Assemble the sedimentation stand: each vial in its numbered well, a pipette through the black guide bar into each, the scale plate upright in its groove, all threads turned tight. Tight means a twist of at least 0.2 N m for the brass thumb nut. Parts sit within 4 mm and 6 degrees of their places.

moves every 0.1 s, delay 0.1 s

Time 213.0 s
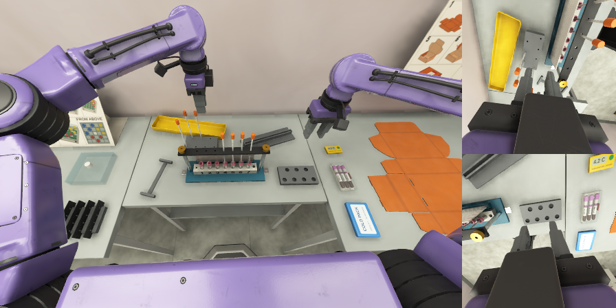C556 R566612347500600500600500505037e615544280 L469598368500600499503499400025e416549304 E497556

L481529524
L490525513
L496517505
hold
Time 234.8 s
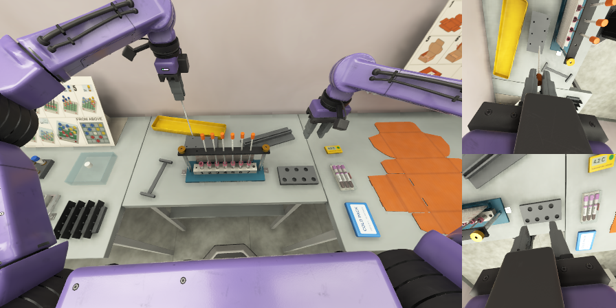C556 R566612347500600500600500505037e615544280 L458584361500600501503501400011e406541296 E497556

L520459446e491473477
L519467450
L517477455
L513492465
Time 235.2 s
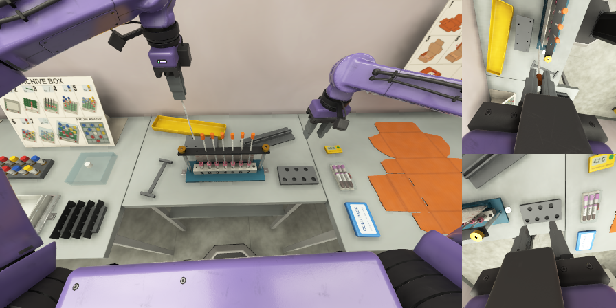C556 R566611347500600500600500505037e615544280 L464573348500600501503501400011e404535291 E497556

L509506476
L505513486
L502514494
hold
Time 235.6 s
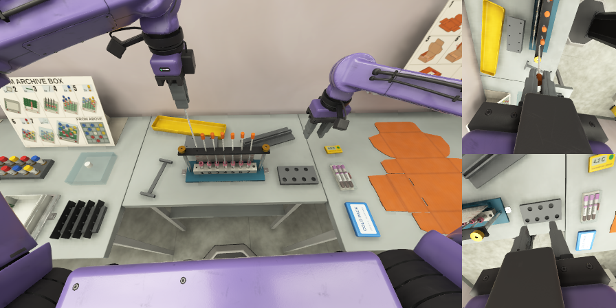C556 R566611347500600500600500505037e615544280 L467574340500600500503500400011e402532288 E497556

hold
hold
hold
hold
hold
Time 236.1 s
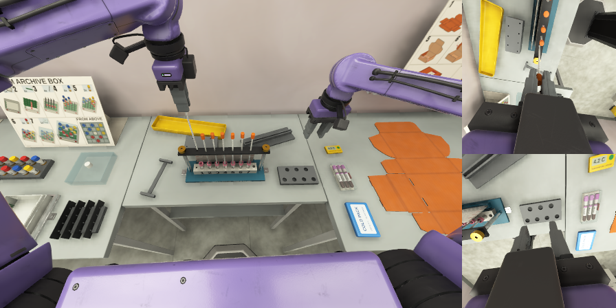C556 R566611347500600500600500505037e615544280 L467576340500600500503500400011e402533288 E497556

L499501500
L498502499
L498504499
L498505499
L499506500
L500506500
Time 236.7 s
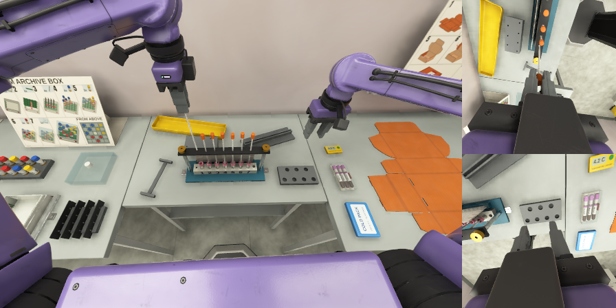C556 R566611347500600500600500505037e615544280 L466577339500600500503500400011e401533288 E497556

L500507500
L500507500
L500506500
hold
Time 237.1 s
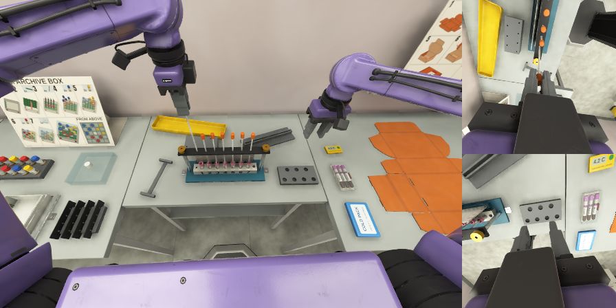C556 R566611347500600500600500505037e615544280 L466579339500600500503500400011e401534288 E497556

hold
hold
hold
L500505500
L500512500e496508504
